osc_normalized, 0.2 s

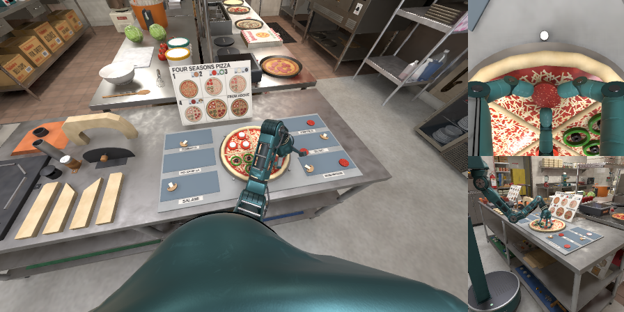R 467 -280 34, 0 0 -100, -24 97 0, 35, tips 0 -27 136, 22 13 136, -21 12 136. Base. Head -10 55. Camera 101 -14 650, 56 -10 -82, -18 -98 0

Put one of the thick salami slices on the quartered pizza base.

[-0.004, -0.002, -0.041, 0.000, 0.002, -0.005, 0.72, 0.000, -0.008, 0.003, 0.016, 0.000, 0.003, -0.015, 0.009, 0.009, 0.000, 0.000, 0.000, 0.000, 0.000]
